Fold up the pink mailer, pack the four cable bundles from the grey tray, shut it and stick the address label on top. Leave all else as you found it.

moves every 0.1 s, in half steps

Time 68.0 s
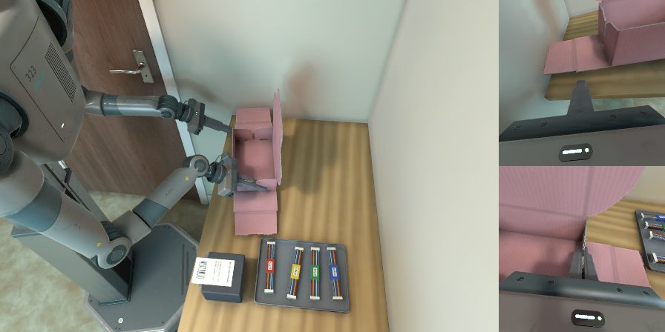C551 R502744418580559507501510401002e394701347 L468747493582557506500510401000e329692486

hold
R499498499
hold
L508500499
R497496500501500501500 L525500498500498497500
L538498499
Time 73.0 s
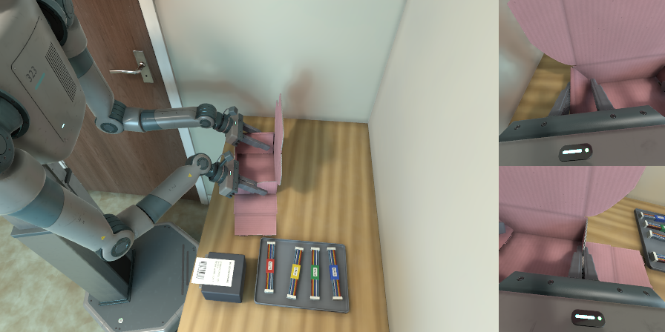C551 R502750418580561499499500400002e395701352 L507744471582558500500499400043e366702472

L504508511
L499508513501500499493
L499512513
L499518510501498496494
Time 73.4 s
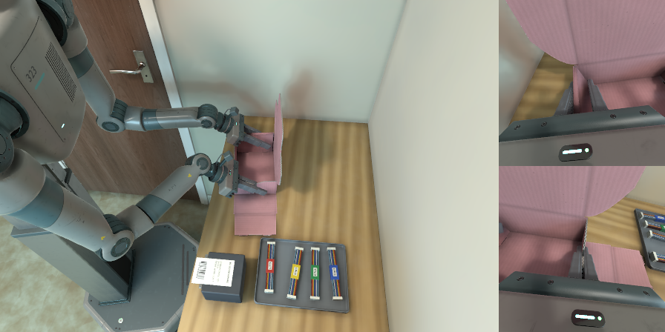C551 R502750418580560499499500400002e395701352 L507745472582557499500499400030e367702473

L499524507
L499530507504498498491
L499532507
L499532507504496501490
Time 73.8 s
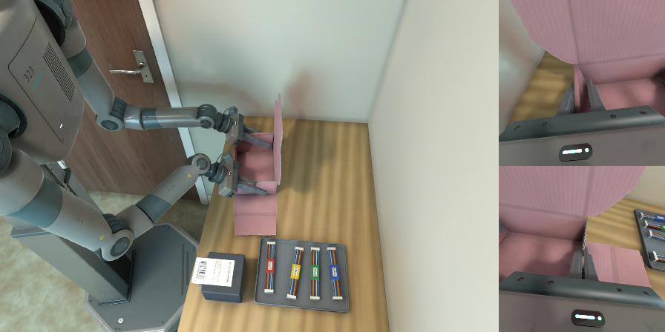C551 R501750418580560499499500400002e395700353 L507745472584555498499498400024e367701475

hold
L500532506507496504490
L499532504507496504490
L499532504507496504490
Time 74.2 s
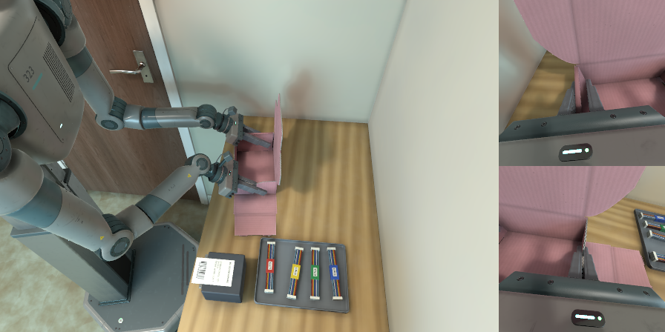C551 R502750418580560499499500400002e396701353 L507745473584554498499497400021e366701475

hold
hold
hold
L500526506
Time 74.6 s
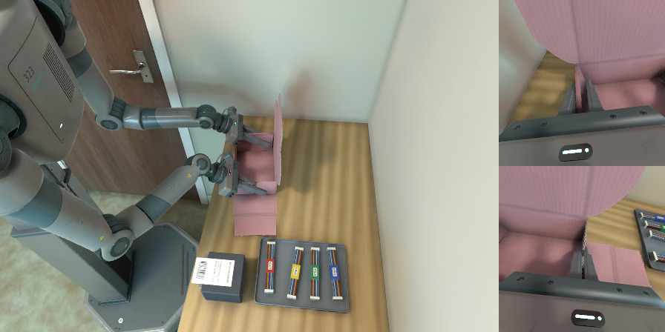C551 R502750418580560499499500400002e396701353 L507745473585553498499497400020e366701475

L501520508
L502518510
hold
L501518508507498507500
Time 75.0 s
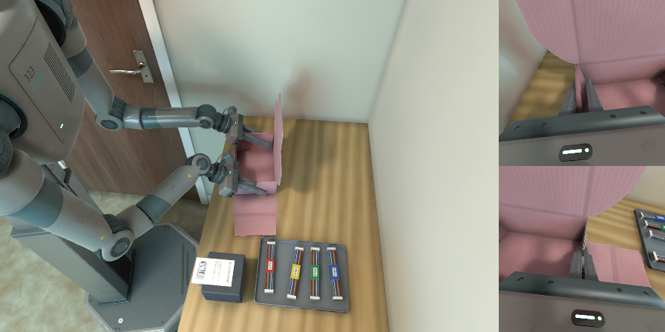C551 R502750418580560499499500400002e395701352 L507745473584554497499497400019e366701476

hold
L502524507
L502528507
hold
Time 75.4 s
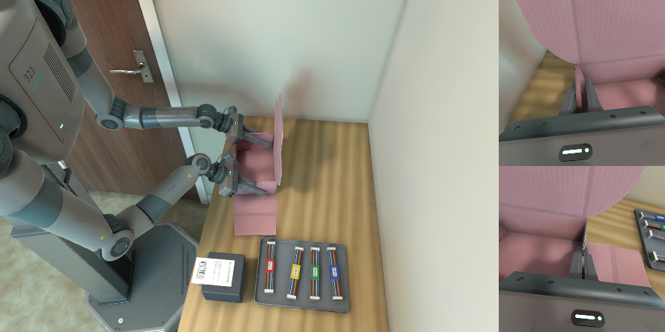C551 R502750418580560499499500400002e396701353 L507745473584554497499496400019e366701476

hold
hold
L500526506507496507510
L500526506509496508507
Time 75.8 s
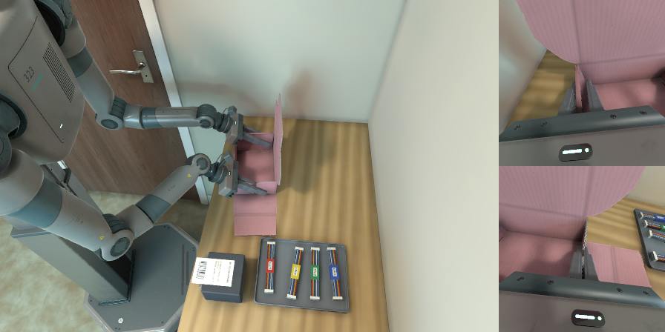C551 R502750418580560499499500400002e395701353 L507746473584555498499497400029e366701476

L498526506508496512500
L496518504507498514500
L495516506505498512500
L495512506
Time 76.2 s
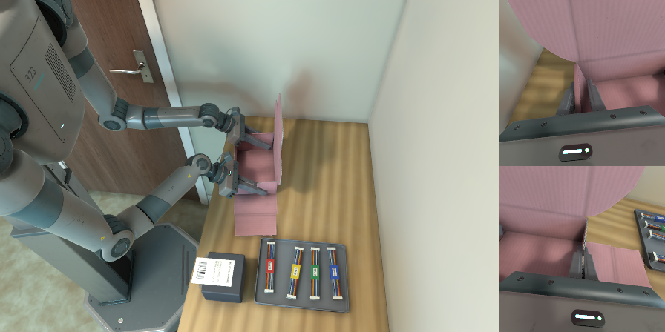C551 R502750418580560500500500400002e395701352 L507747473580560499500499400026e368701475

R497498500
L493508505503498503474
hold
hold
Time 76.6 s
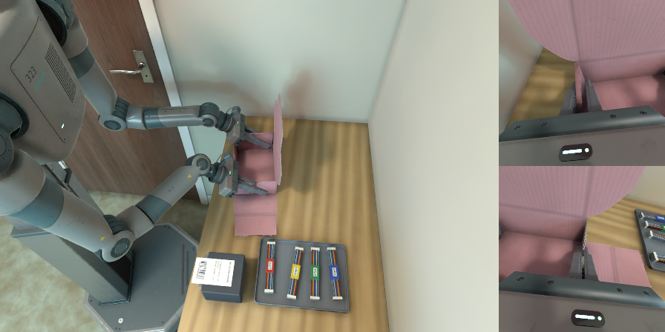C551 R502750418580560500500500400002e395701352 L507747473579561499500498400016e368701475

L496508504
hold
hold
L497506500
